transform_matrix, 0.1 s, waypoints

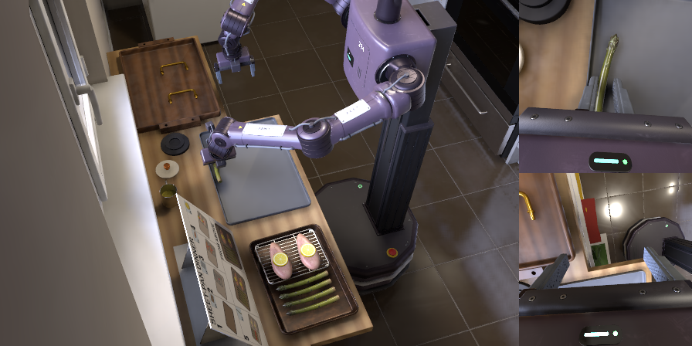R 468 -266 153, -10 -15 -98, -99 5 9, 110. L 611 1 30, 2 -47 -88, -100 -5 0, 21. Base. Camera 803 1324 1592, -16 -61 -78, -96 26 -1
right matrix: -0.037 -0.994 -0.101 0.468 -0.987 0.052 -0.151 -0.266 0.155 0.094 -0.983 0.153; gripper: 0.110
left matrix: 0.041 -0.999 0.023 0.611 -0.880 -0.047 -0.472 0.001 0.473 -0.001 -0.881 0.030; gripper: 0.021
base: 0.000 0.000 0.000

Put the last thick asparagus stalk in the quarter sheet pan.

right matrix: -0.031 -0.994 -0.100 0.468 -0.988 0.046 -0.151 -0.267 0.154 0.094 -0.984 0.152
left matrix: 0.037 -0.999 0.021 0.613 -0.879 -0.042 -0.476 0.000 0.476 -0.001 -0.879 0.020
base: 0.000 0.000 -0.001
